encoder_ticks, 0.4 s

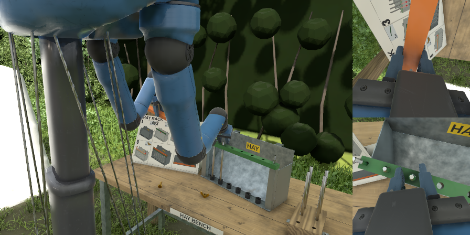R joints -30 24 81 1 -61 0, 643 111 244, 60 36 -72, 51 -86 -1, 30. L joints 33 23 107 0 -113 -118, 503 493 317, 24 15 -96, -96 -8 -25, 30. Torso joints 773. Base. Camera -283 -752 687, 57 78 -26, 81 -58 3
1708,2315,2974,2056,1357,2042,30,2427,2305,3268,2050,760,709,30,773,0,0,2048

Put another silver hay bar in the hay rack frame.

1756,2296,3096,2052,1254,2048,30,2426,2305,3272,2049,758,710,0,773,0,0,2048
